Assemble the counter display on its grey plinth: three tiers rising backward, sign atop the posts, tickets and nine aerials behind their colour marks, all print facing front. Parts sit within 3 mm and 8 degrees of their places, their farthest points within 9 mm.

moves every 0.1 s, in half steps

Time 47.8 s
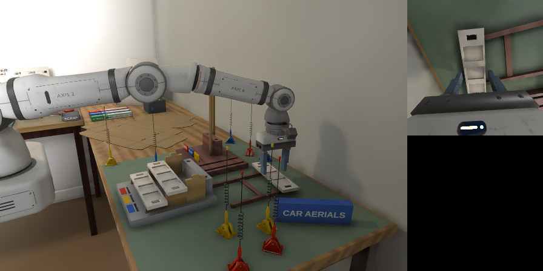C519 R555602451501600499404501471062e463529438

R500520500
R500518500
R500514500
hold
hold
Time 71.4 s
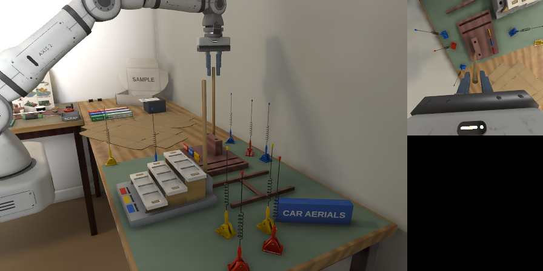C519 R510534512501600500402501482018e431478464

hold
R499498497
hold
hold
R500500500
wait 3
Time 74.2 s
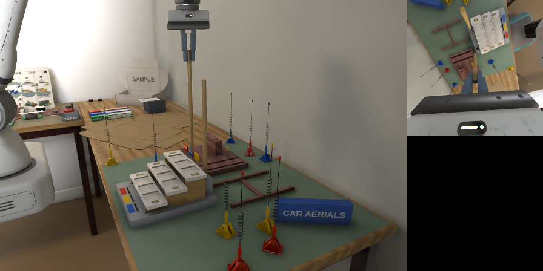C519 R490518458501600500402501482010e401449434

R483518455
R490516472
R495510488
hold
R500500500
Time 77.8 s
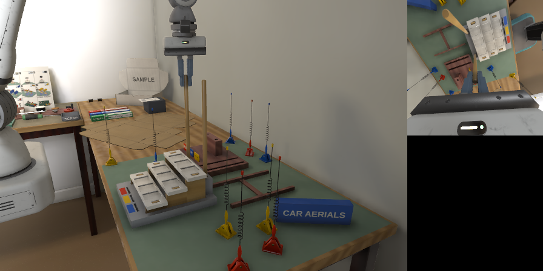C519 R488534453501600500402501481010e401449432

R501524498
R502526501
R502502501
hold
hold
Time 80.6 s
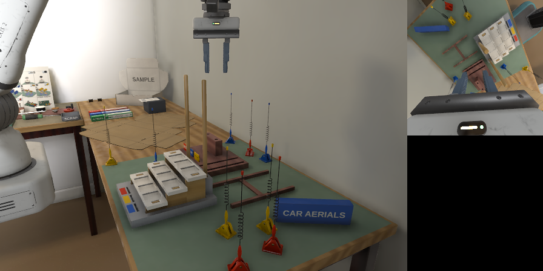C519 R511523437501600503400500509036e418457428

R575508448505540497500
R575508448505542497500
R573508448505542497500
R575512448505542497500
R575518450505540497500
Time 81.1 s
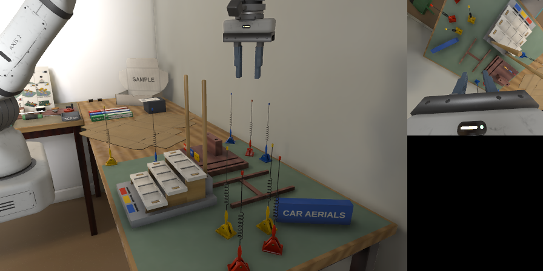C519 R529525424504600507410500544036e434470422

R573522450506540495500
R570530451504540495500
R568536452504540495500
R565544455503540497500
R562554457504540495500
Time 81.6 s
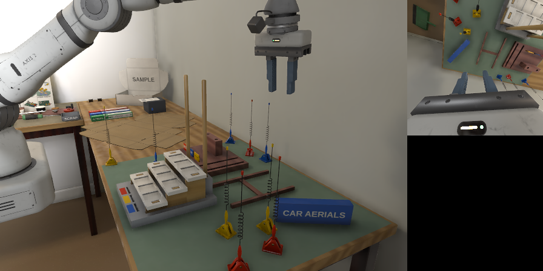C519 R547533412510599508430501572036e449489415

R556562461504540495500
R549566465504540495500
R543572470502542494500
R540578473502542494500
R534580477502540494500
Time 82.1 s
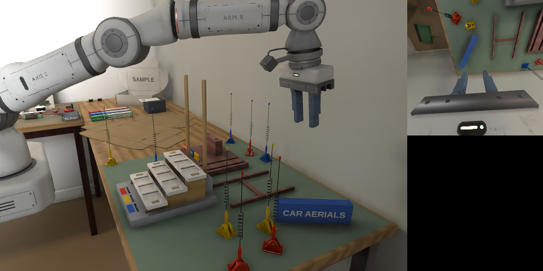C519 R559550404517598506460501592036e458505411

R530584478502540494500
R524586483502540494500
R519586487500540494500
R514592488500540494500
R514598490500538494500
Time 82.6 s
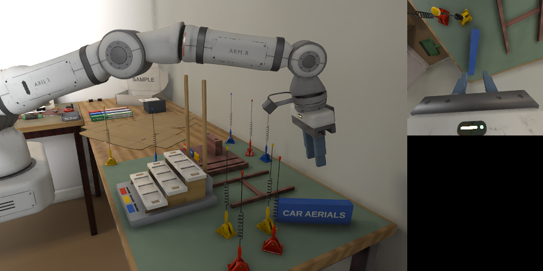C519 R564570400522598501490501600036e459510411

R509594492499528496500
R506584495499518497500
R501564498501510498500
R500542500
R500518500
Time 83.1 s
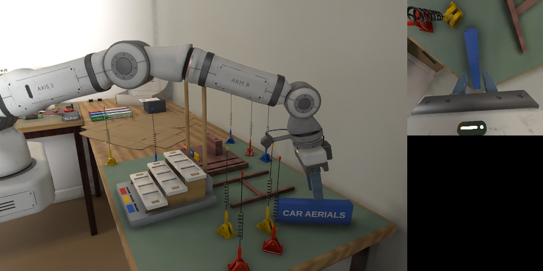C519 R566591398525597497509500600036e461515411

R500506500
hold
hold
hold
R500508500
R500516500
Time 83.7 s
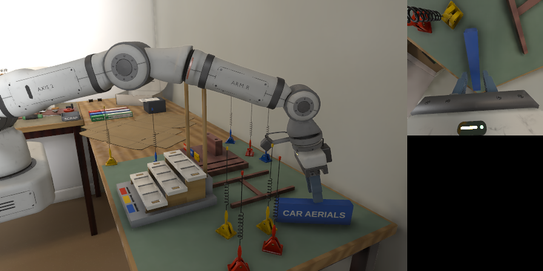C519 R566592398525597497509500600036e461516411

R501528498
R501532498
R500534500
R500532500
R500526500
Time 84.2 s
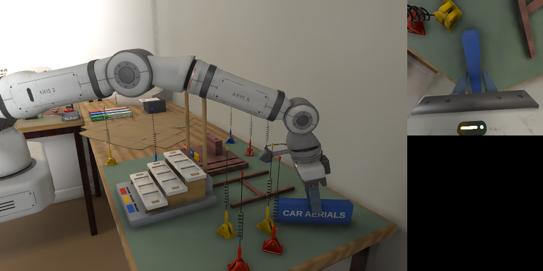C519 R566600398525597497509500600036e462520411

R500516500
R500506500
hold
hold
hold
R500500500500500500481
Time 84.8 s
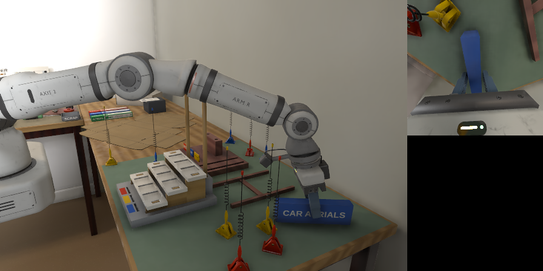C519 R566602398525597497509500600036e463521411

hold
hold
hold
hold
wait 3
R500482500
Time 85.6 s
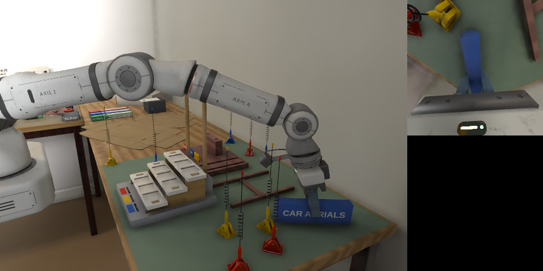C519 R566602398525597497509500600025e463522411

R500460500
R497424501
R495400503
R492382504
R490378505500504500500
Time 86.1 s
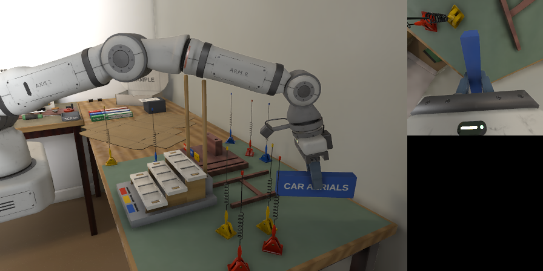C519 R565581399525597497509500600025e460512411

R485378508500512500500
R480380510500520500500
R472386514500526500500
R468390515499532502500
R462396519499534502500
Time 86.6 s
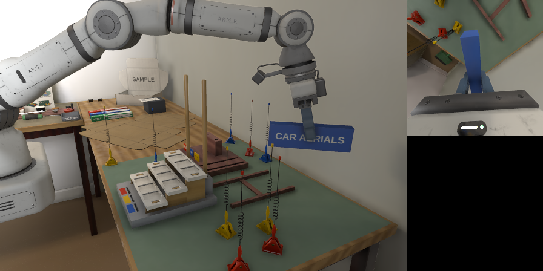C519 R559552402524597492530501595025e453495415

R457400522500534500500
R449406528500532500500
R442412530500532500500
R438426535500530500500
R435438538500528500500
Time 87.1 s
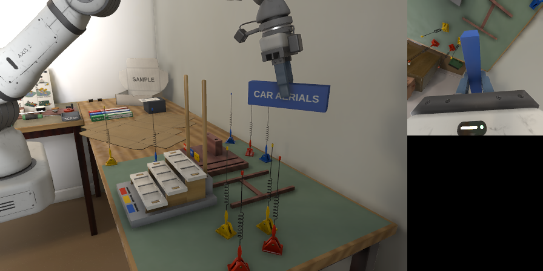C519 R546531409522597486555500584025e442478420

R430446541500528500500
R424454541499530502500
R416464547501530503500
R408468551502532501500
R403472555500534500500
